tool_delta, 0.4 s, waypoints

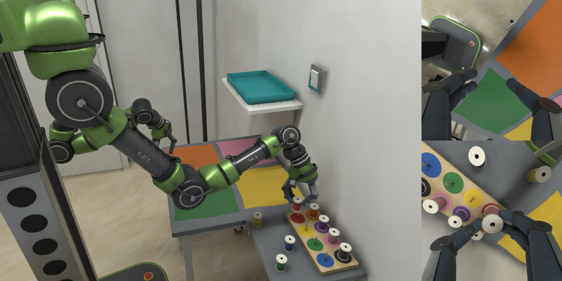R 276 657 730, -1 100 0, -84 -1 55, 23, tips 0 -21 145, 12 20 146, -12 18 147. L -217 645 1022, 0 100 0, 71 0 70, 46, tips 0 32 146, 12 -31 147, -12 -31 147. Base. Camera 777, -2 50 87, 100 3 0

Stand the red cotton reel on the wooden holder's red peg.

R478495511500499500485t500508498i500493498m500493497 L500500500500500500501t500500500i500499500m500499500 B500500500
